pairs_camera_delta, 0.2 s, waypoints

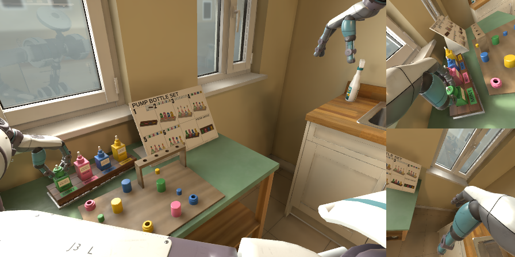R 502 -263 780, 2 89 46, -24 -44 86, 119, tips 21 -14 152, 30 130 154, 6 130 155. L -482 145 781, 3 85 52, -50 46 -73, 24, tips 21 -33 153, 34 -77 155, 9 -77 154. Base. Camera 1455, -2 -89 -46

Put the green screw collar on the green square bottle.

R: position x=+0 y=+0 z=+1 rotation rx=-0.1 ry=+0.0 rz=+0.0 | L: position x=+0 y=+2 z=+2 rotation rx=-0.4 ry=+14.2 rz=+7.0 grip=-14 thumb thumb_x=+2 thumb_y=-24 thumb_z=-7 index index_x=-2 index_y=+13 index_z=-4 middle middle_x=-1 middle_y=+11 middle_z=-4 | base forward=+0 left=+0 turn_left=+0.0
